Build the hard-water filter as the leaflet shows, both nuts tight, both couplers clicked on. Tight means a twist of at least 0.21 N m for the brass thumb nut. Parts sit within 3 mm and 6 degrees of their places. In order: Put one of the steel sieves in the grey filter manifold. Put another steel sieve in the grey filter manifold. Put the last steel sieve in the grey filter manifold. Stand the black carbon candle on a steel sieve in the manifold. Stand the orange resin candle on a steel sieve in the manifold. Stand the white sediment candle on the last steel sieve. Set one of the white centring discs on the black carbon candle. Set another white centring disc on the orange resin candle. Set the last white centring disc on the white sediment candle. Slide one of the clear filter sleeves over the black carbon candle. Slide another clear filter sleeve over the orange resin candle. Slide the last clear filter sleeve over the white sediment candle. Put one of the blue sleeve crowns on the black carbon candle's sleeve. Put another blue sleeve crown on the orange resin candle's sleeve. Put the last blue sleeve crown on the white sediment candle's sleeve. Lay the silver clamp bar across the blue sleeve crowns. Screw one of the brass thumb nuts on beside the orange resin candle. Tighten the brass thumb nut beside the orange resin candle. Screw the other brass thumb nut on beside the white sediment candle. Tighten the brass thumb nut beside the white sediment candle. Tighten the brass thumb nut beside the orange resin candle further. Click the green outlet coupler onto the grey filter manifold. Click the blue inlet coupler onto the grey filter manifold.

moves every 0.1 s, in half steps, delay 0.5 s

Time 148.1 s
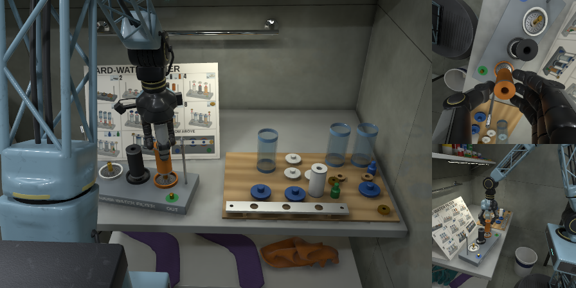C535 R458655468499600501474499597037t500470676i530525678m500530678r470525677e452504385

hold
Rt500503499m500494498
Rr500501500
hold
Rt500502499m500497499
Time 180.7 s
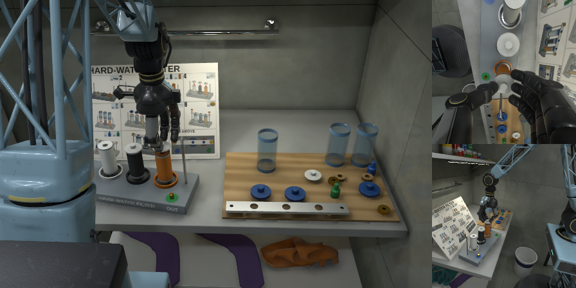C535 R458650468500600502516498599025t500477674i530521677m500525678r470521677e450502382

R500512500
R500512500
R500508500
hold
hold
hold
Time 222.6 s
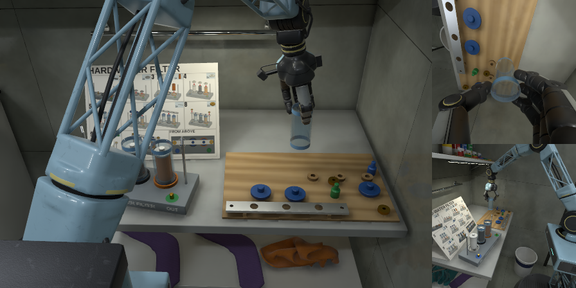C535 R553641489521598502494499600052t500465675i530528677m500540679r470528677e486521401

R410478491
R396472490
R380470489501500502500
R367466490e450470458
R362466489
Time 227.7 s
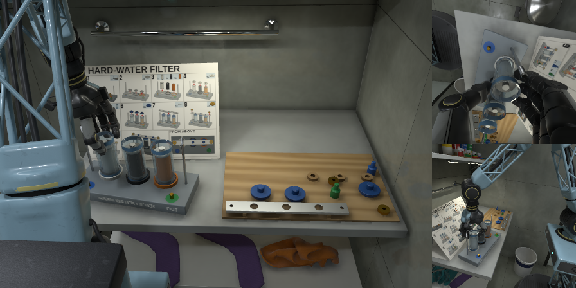C535 R417655476518598503495498600052t500464676i530528677m500540679r470527677e434509394

R501502502t500503500m500496500
Rt500499500i500501500m500501500
R500502503r500501500
R500500503t500499500i500501500m500501500r500502500
R501498504499502498500t500499500i500502500
R501492504t500497500i500503500m500503500r500504500
R500476503500500500500t500493499i500509500m500506499r500509500
R504456499500498500500t500489500i500514501m500508499r500515501
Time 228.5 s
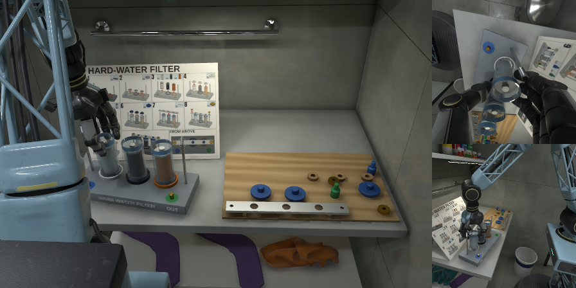C535 R416656477518598503495498600053t500464676i530528677m500541679r470527677e434509395

R528442493500492500500i500513501r500513501
R556440490500486503500t500495501m500503500r500509501
R593456484499480506500t500499500i500504500m500499500r500504500
R614474482498474507500m500498500
R623486480497470505500m500497500
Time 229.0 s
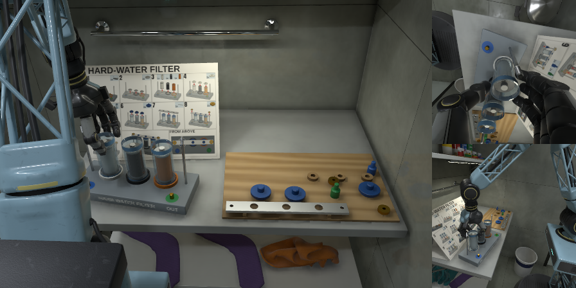C535 R416654478518598502495499600061t500460676i530532677m500544679r470532677e434509395

R624486478497470505500m500497500
R624484478498470504500
R624486478498470504500
R624490478495470504500
R624492478495470504500
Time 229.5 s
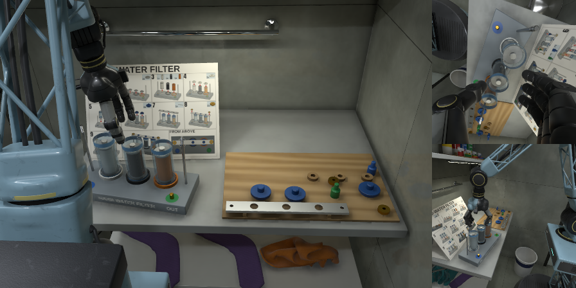C535 R433642475514599505481498598073t500452676i530545678m500548678r470545678e443502382

R626494480495470504500
R623500480495470504500
R614524482495472504500
R605552484497474503500
R594576485497476503500
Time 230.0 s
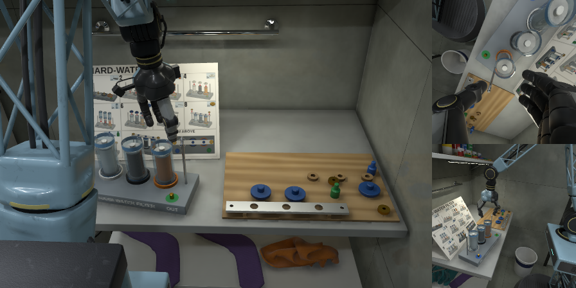C535 R465639469508599506455499589070t500453676i530545678m500546678r470545678e455499373

R587586486498478501500
R584592486497480500500
R581592485497480500500
R577590486498482501500
R571580489498484501500
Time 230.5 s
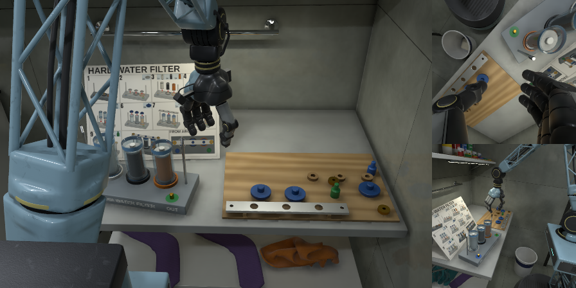C535 R496643464503600504433499574070t500453676i530545678m500546678r470545678e467502375

R552560491499488498500
R532538495499490498500
R513518497
R507506499
hold
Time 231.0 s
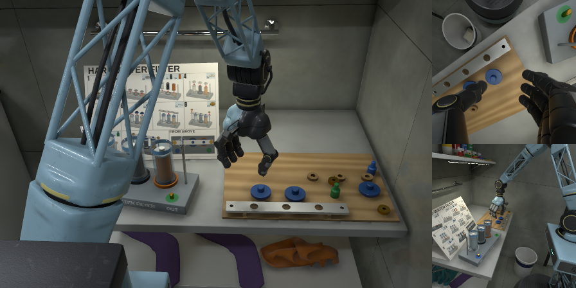C535 R517666460500600501420499560070t500453676i530545678m500546678r470545678e486513387

hold
hold
R500514500t500501500i500499500m500499500r500499500
R498530501t500504500i500498500m500498500r500498500
R498544501t500501500i500499500m500499500r500499500
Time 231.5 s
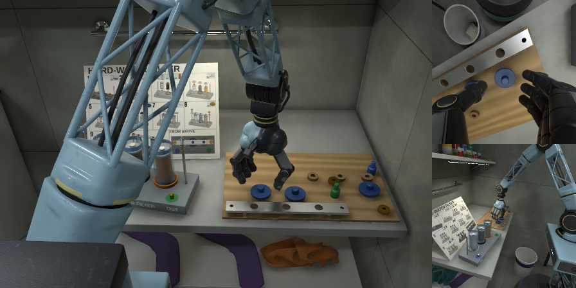C535 R526676459500600500416500555070t500453676i530545678m500546678r470545678e494518391

R500544500m500499500
R500536500
R500524500
R500512500
hold
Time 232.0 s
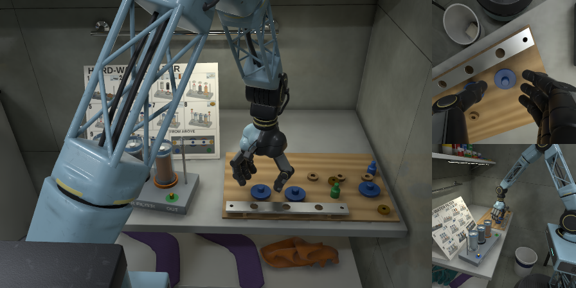C535 R525678459500600500416500555068t500453676i530545678m500545678r470545678e495520392

hold
Rt500503500i500496500m500496500r500497500
Rt500507500i500493500m500493500r500493500
Rt500510500i500490500m500489500r500490500
Rt500512500i500488500m500488500r500488500
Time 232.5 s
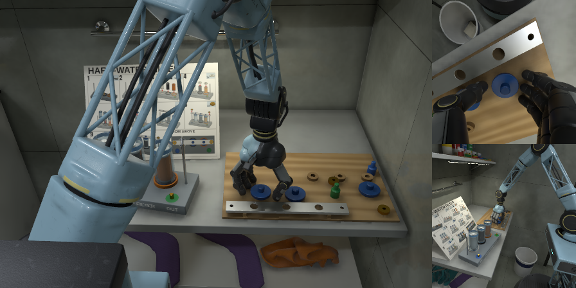C535 R525686459500600500416500555067t500454676i530544678m500544678r470544678e498524397

Rt500511500i500489500m500488500r500489500
Rt500503499i500501499m500498499r500501499
Rt500506497i500502499m500495498r500502499
Rt500509497i500501499m500493498r500501499
R500490500
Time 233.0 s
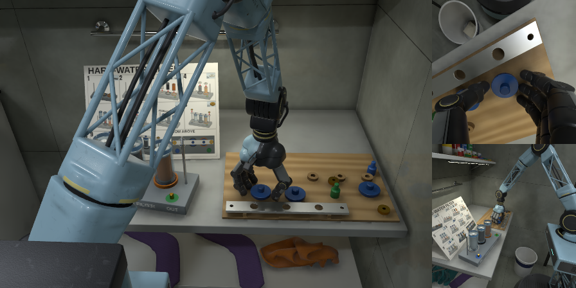C535 R525686459500600500416500555057t500459676i530539678m500540678r470539678e498524396

R498466501t500511498i500496500m500489499r500496500
R484436503500504500500t500510498
R460412505500510500500m500487498r500497500
R437400508500516500500t500509498i500498500m500485498r500498500
R424400511500520500500
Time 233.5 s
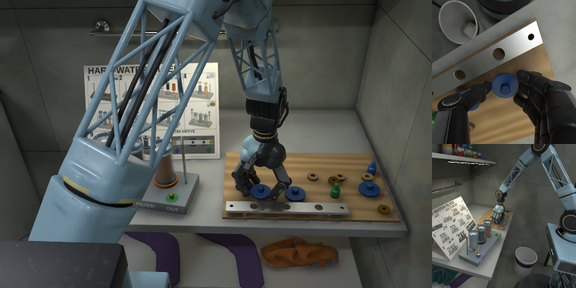C535 R526686459500600500416500555053t500463675i530533677m500540678r470533677e498524396

R419400512501522502500
R416402512500524503500
R415402513500524503500
R415402513498522501500
R408416514498524501500
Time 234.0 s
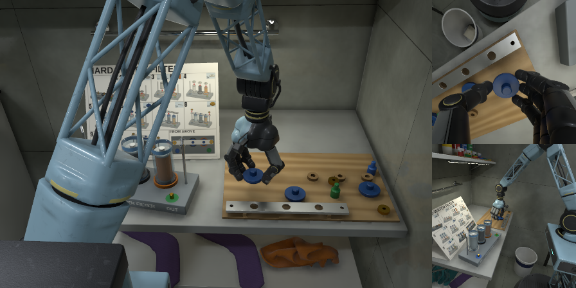C535 R518670460500600501420500560052t500465675i530530677m500541679r470529677e488514389

R395438514500528503500
R383466518500532503500
R376486519500534503500
R373504519501534502500
R375518517501534502500
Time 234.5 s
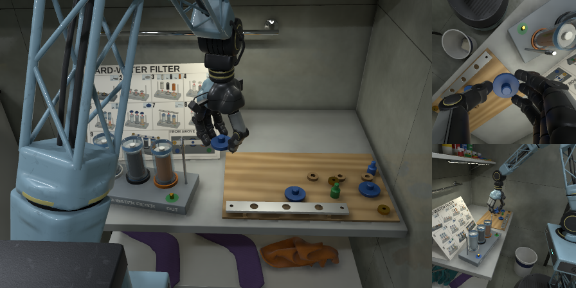C535 R497644463500600502434499575052t500465675i530530677m500541679r470528677e469503376

R383524515501532502500
R395528516501528502500
R412528513501524502500
R428526510501520502500
R451524506501514502500
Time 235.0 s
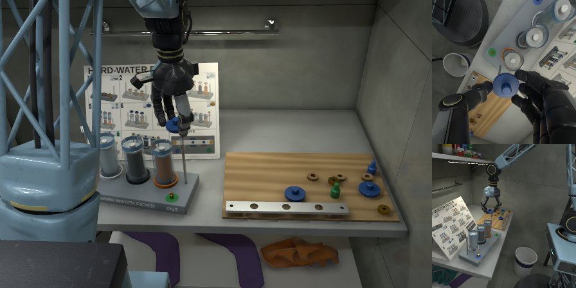C535 R467636468500600502458498591052t500465675i530530677m500541679r470528677e457499373

R473522504501508502500
R488516502t500510498i500498499m500484497r500499500
R497508500
hold
hold
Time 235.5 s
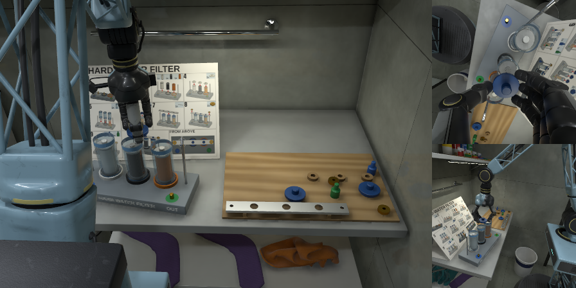C535 R442643471500600503481497598052t500465675i530530677m500541679r470528677e450501379

hold
hold
R500504500
R502510499501500502500e508502504
R502512499e509502505
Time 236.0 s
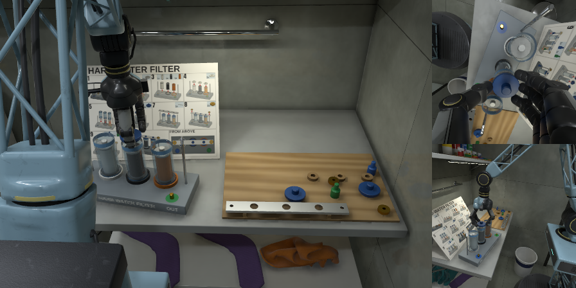C535 R438646472500600503485497599052t500465675i530529677m500541679r470527677e449502382

R502512499e505504506
R497512500e501504507
R497512500
R500506500
hold
hold
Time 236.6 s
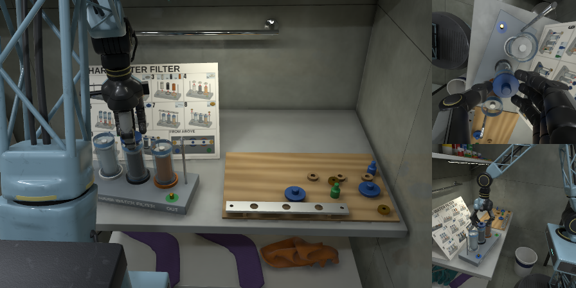C535 R438648472499600504485496599052t500465675i530529677m500541679r470527677e450503383

R501500502t500508499i500499500m500488498
R500502503t500503500m500496500
R500500503t500499500i500501500m500501500
R500498503r500501500
R500498503t500499500i500502500m500501500r500502500
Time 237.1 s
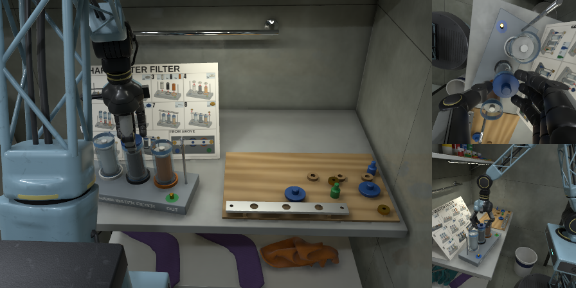C535 R438650472499600504484496599052t500465675i530529677m500541679r470527677e450503384

R500494503
R500476503t500497500i500503500m500503500r500504500
R506456501500502500500t500493499i500509500m500506499r500509500
R532450495500512500500t500490500i500512501m500507499r500514501
R564462489499524498500t500493500m500504499
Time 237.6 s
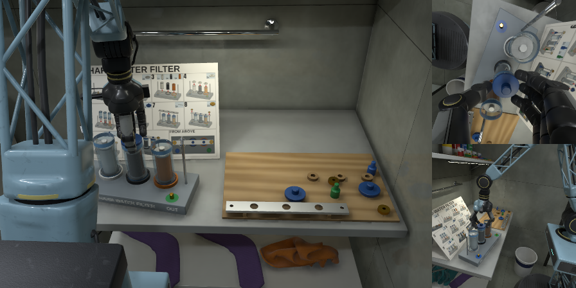C535 R438650472499600504484496599055t500463676i530530677m500542679r470527677e450504384

R597492486499534498500m500501500
R614520484498540501500m500498500r500503500
R623536482498544501500i500501500m500497500
R623538482498544501500i500501500m500497500
R620540482499544498500m500497500
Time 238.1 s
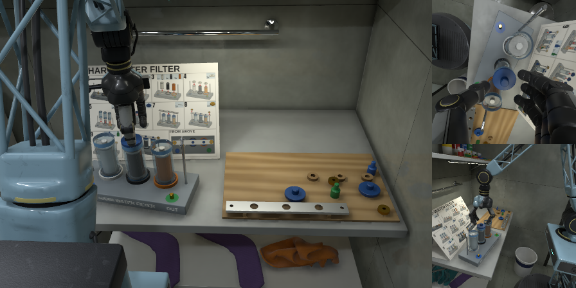C535 R440643472500600504488496599066t500458676i530538677m500547678r470537677e450501380

R620542482499544498500
R620542482499544498500
R620542482500544500500
R618542483500544500500
R618544483500544500500
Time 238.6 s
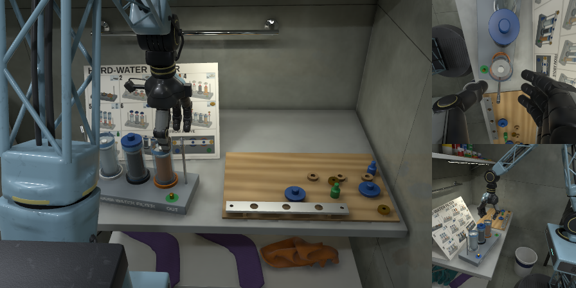C535 R468647468500600503523497597069t500454676i530543678m500546678r470544678e456502380

R620544482499542498500
R620542482499542498500
R618542481500542500500
R617542482500544500500
R614540484502542499500e560538526
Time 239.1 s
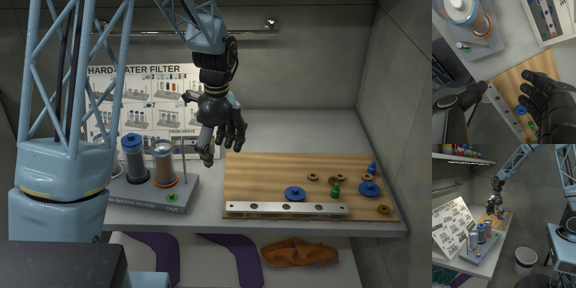C535 R499657464500600501559499580067t500454676i530544678m500545678r470544678e467507387

R602538486502538499500
R578528488502528499500
R549518491499518498500
R523508497
R507502499502502499500
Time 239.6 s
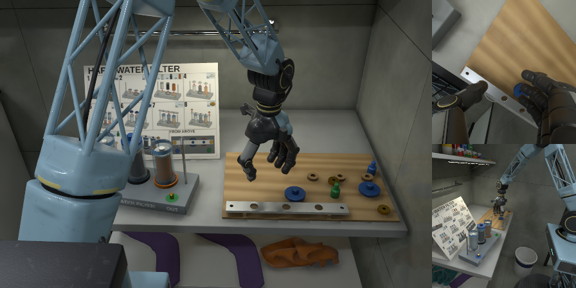C535 R530669459499600500586500552067t500454676i530544678m500545678r470544678e481516397

hold
R500498500
hold
hold
hold
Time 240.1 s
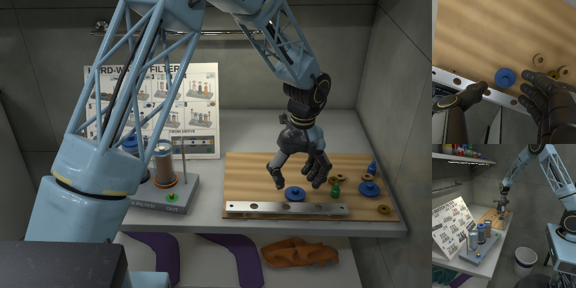C535 R548675457499600500595501531067t500454676i530544678m500545678r470544678e490523401

hold
R499514498499502498500
R497530497
R497544497
R499546498
R500538500
R500526500
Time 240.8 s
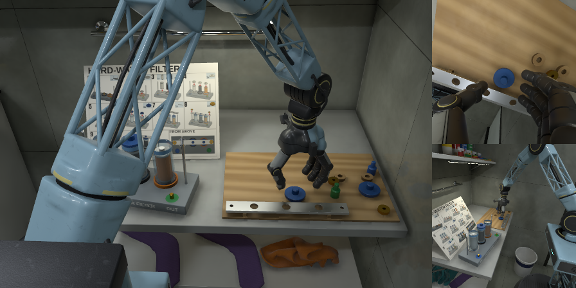C535 R548675457500600501595500531067t500454676i530544678m500545678r470544678e491523401

R499512498
hold
hold
Rm500499500
Rt500502500i500498500m500498500r500498500
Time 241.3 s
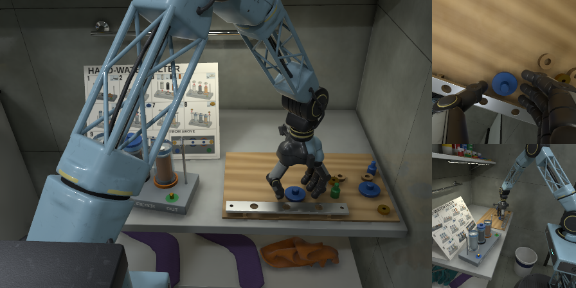C535 R548685456500600500595500530067t500454676i530544678m500545678r470544678e493528405

Rt500505500i500495500m500495500r500495500
Rt500509500i500492500m500491500r500492500
Rt500511500i500489500m500489500r500489500
Rt500512500i500489500m500488500r500488500
Rt500502500i500501500m500499500r500500499
Rt500505499i500502500m500497499r500502500
Rt500509497i500500499m500494498r500501499
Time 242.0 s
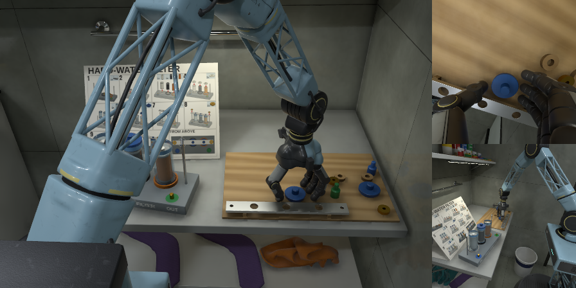C535 R548686456501600500595499530065t500455676i530542678m500544678r470542678e494528405

R501498502t500510497m500493498r500498499
R501482502t500512497i500494499m500489498r500495499
R496460501500498500500t500510498
R471436503500494500500m500487498
R443426506500490500500m500486498r500498500
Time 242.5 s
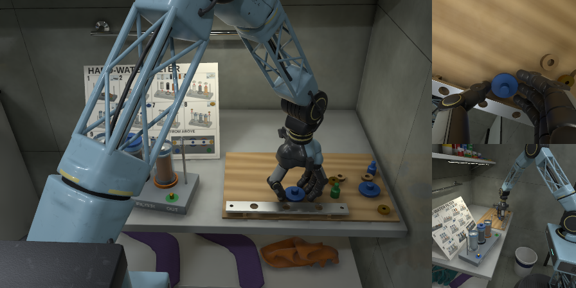C535 R548686456500600500595500530054t500462676i530534678m500539679r470534678e494528405

R418426510500484500500t500510498i500498500m500485498r500498500
R405432510499480498500
R401436511499480498500
R399436513500480500500
R399434513500480500500
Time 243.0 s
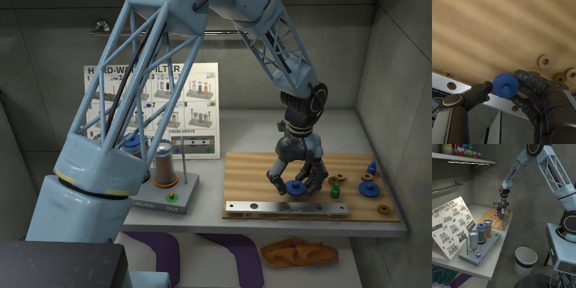C535 R546679456500600500595500532052t500465675i530529677m500540678r470530677e490524402

R399434513498480501500
R399436513498480501500
R401436514500480500500
R402436513500480500500
R399436513500480500500
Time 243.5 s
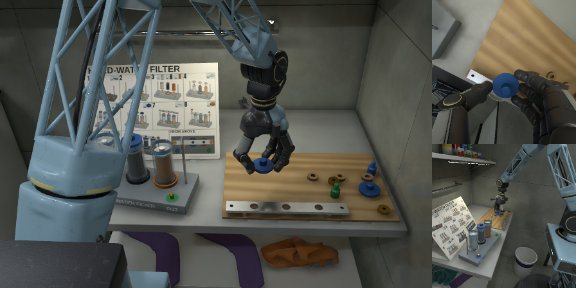C535 R522661459502600501588498547052t500465675i530529677m500540679r470528677e473511392

R396446512500480500500
R394458512498480501500
R389478513498478501500
R391494515500478500500
R401512511500480500500
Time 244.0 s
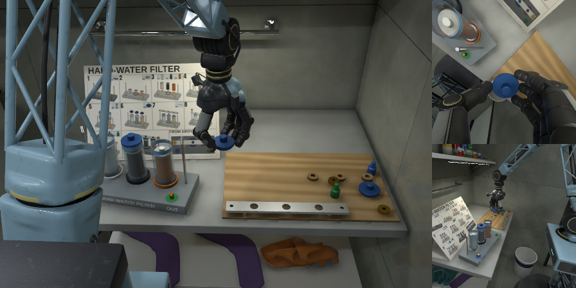C535 R496644462503600502578497562052t500465675i530529677m500540679r470528677e459502379

R420524509501484502500
R454538507
R481544502
R497540500
R502528499
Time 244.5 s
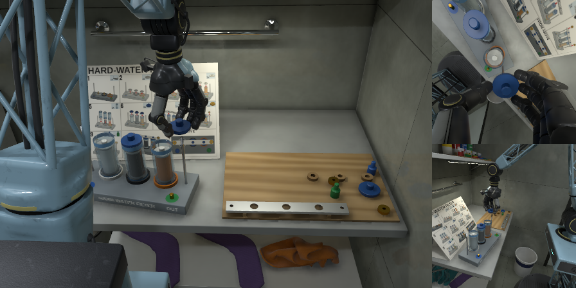C535 R469635466503600502565496576052t500465675i530529677m500540679r470528677e450499372

R502514499
hold
R500500500500498500500
hold
hold
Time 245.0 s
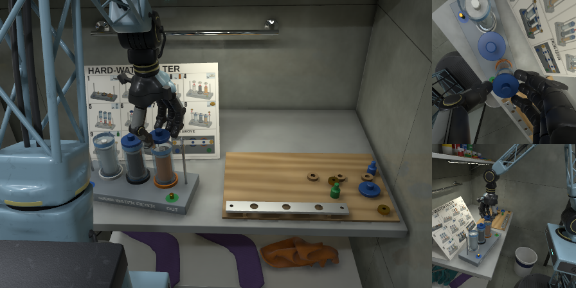C535 R457644467503600503559496580052t500465675i530529677m500540679r470528677e448500377

R501504502
R503508503
R503510503
R500510500
R499512498
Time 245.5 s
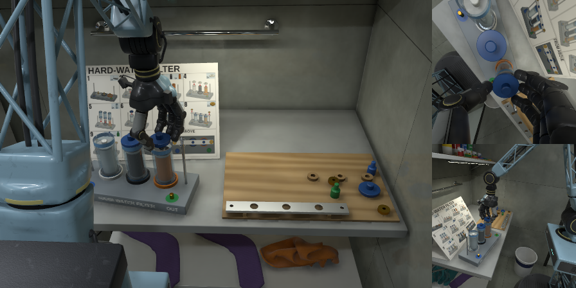C535 R457646467502600503559496581052t500465675i530529677m500540679r470528677e448501378

R500512500
hold
R502502499502500499500
hold
hold
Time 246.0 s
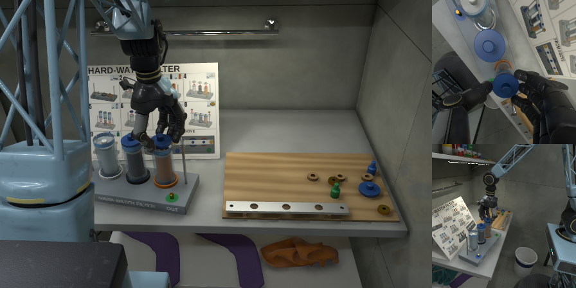C535 R457648467502600503559496581052t500465675i530529677m500540679r470528677e448502380

R501500502t500507499m500488498
R501502502t500502500i500499500m500496500
R501500502t500499500i500501500m500501500
R501498502r500501500
R503496503i500502500m500501500r500502500
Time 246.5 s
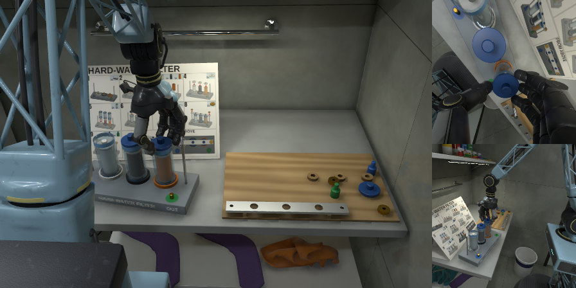C535 R458650467503600503559496581052t500465675i530529677m500540679r470528677e448502381

R503494503t500499500i500502500m500501500
R501476502t500497500i500503500m500503500r500504500
R504458499t500493500i500509501m500506500r500510501
R527446498500498500500t500491500i500512500m500507499r500513501
R556450498498494501500t500493500m500504499r500511501
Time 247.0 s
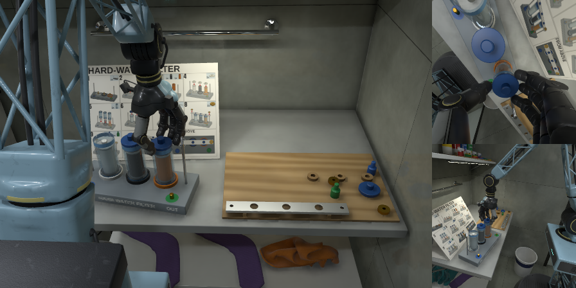C535 R458650467503600503559496581055t500463676i530529677m500542679r470528677e448502381

R589472495498490501500i500506500m500500499
R610498493498488501500
R619518493497486500500m500497500
R620526495499486498500i500501500m500497500r500501500
R617530495500486500500m500497500e553516527
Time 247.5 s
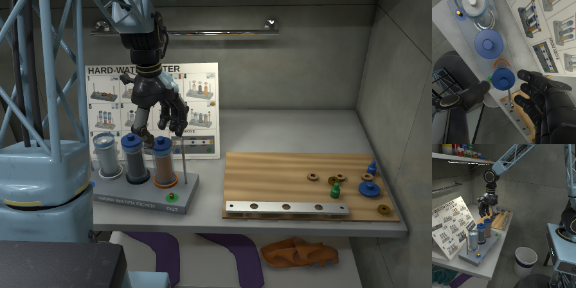C535 R460642468503600504558495581066t500458676i530537678m500547679r470537678e449500376

R616532493500488500500e558520527
R617536492500488500500
R616536493500486500500
R616534493500486500500
R617534495500488497500
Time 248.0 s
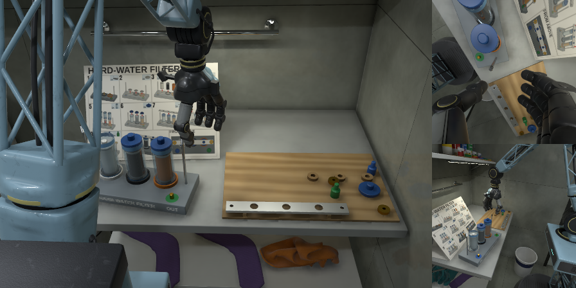C535 R487642466502600502549497587068t500454676i530543678m500546678r470543678e457501378

R616534493500488497500
R616534493500486500500
R616534493500486500500
R616534493499486498500
R616534493500488497500
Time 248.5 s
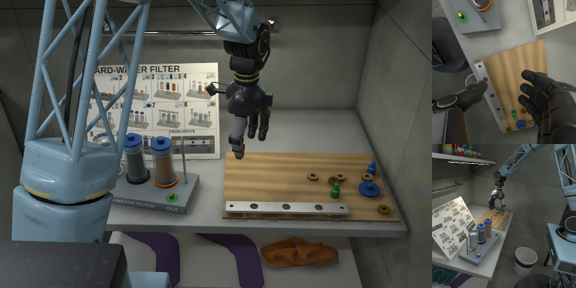C535 R517651465500600502538498593067t500454676i530544678m500544678r470544678e473508386

R616534493502488499500
R616534493500486500500
R614534494500486500500
R614534494502486499500
R616534493500488497500
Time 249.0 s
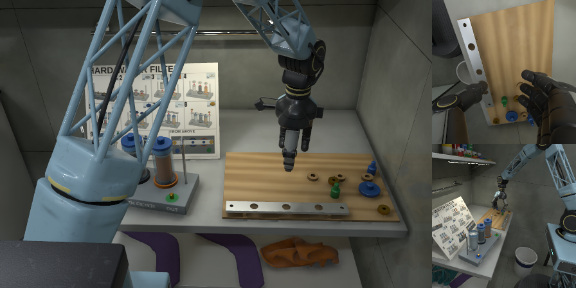C535 R547659463500600501526499597067t500454676i530544678m500544678r470544678e491518392

R609532494500488497500
R597530495499490498500
R573522495500492500500
R547514498502494499500
R520504499
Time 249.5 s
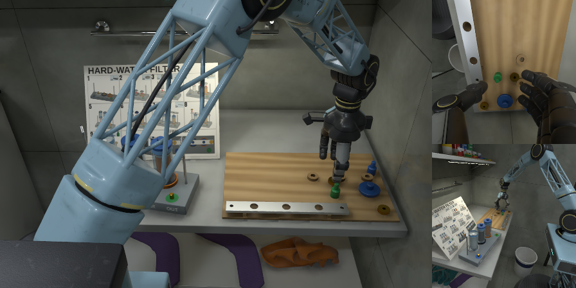C535 R578668462499600501514499599067t500454676i530544678m500544678r470544678e511532395

R506500501
hold
R500500500
hold
hold
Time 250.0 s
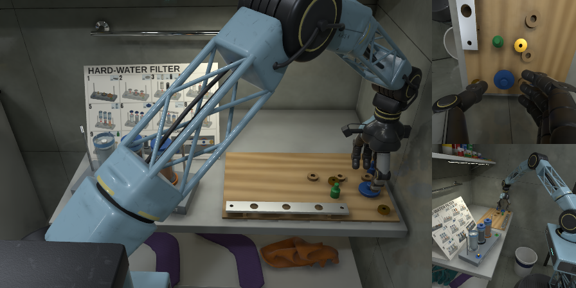C535 R600675460499600500506500600067t500454676i530544678m500544678r470544678e525546396

R500502500t500503500i500497500m500497500r500497500
R500504500t500507500i500493500m500493500r500493500
R500504500t500510500i500490500m500490500r500490500
R500504500t500512500i500489500m500489500r500489500
R500504500t500512500i500488500m500488500r500488500
R500506500t500508500i500494500m500493500r500494500
R500506500t500503500i500498500m500498500r500498500
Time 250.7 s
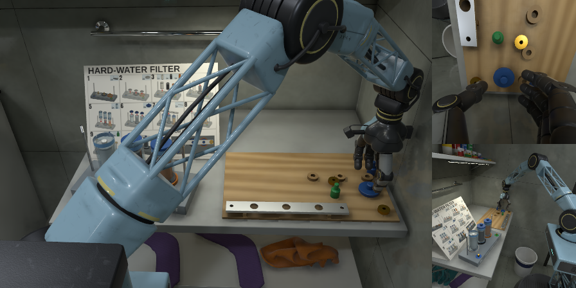C535 R601675460500600501505499600066t500454676i530543678m500544678r470543678e526546396

Ri500499500m500499500r500499500
R500504500t500503500i500496500m500496500r500496500
R497506500i500499500m500498500r500499500
R497506500t500507498i500497499m500496499r500497499
R500506500t500502500i500498500m500498500r500498500
